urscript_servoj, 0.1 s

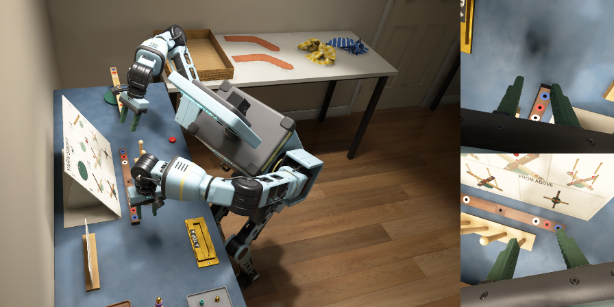R joints 59 133 6 130 129 -68 34, 384 -348 191, 34 0 -94, 0 -100 0, 56. L joints 151 5 -100 73 115 -89 131, 556 -19 93, 0 0 -100, 91 -41 0, 40. Torso joints 228. Base. Camera 1089 687 1147, -61 -45 -65, -67 73 12
servoj([1.0289, 2.3240, 0.0981, 2.2697, 2.2513, -1.1925, 0.5925]) # right
rq_move(126) # right
servoj([2.6385, 0.0827, -1.7532, 1.2688, 2.0019, -1.5584, 2.2941]) # left
rq_move(163) # left
set_torso([0.228])
set_base([0.000, 0.000, 0.0000])

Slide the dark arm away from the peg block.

servoj([1.0265, 2.3249, 0.0996, 2.2691, 2.2515, -1.1919, 0.5928]) # right
set_base([0.007, -0.002, -0.0769])
